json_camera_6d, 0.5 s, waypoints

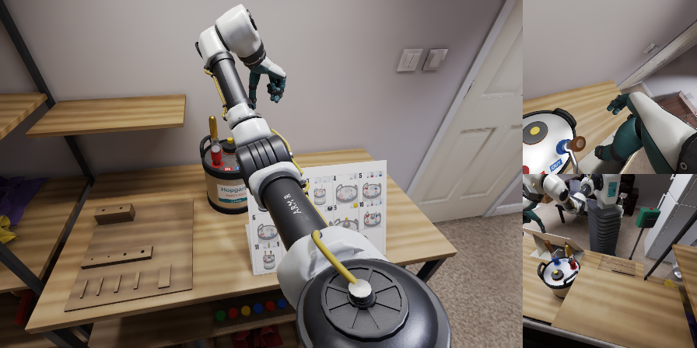R 9 -211 737, -4 78 62, 73 -41 55, 70, tips 15 4 124, 23 89 125, 7 89 125, -10 40 66, -21 39 60. Base. Head -56 38. Camera 699, 2 -78 -63
{"arm": {"position": [0.009, -0.211, 0.737], "rotation": [-0.686, -0.473, 0.553, 0.727, -0.408, 0.553], "gripper": 0.070, "thumb": [0.015, 0.004, 0.124], "index": [0.023, 0.089, 0.125], "middle": [0.007, 0.089, 0.125], "ring": [-0.010, 0.040, 0.066], "little": [-0.021, 0.039, 0.060]}, "base": [0.000, 0.000, 0.000], "head": [-0.979, 0.663]}

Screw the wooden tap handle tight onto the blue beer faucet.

{"arm": {"position": [0.101, -0.234, 0.737], "rotation": [-0.686, -0.472, 0.553, 0.726, -0.409, 0.552], "gripper": 0.070, "thumb": [0.015, 0.004, 0.124], "index": [0.023, 0.089, 0.125], "middle": [0.007, 0.090, 0.125], "ring": [-0.010, 0.040, 0.066], "little": [-0.021, 0.039, 0.060]}, "base": [0.000, 0.000, 0.000], "head": [-0.978, 0.663]}
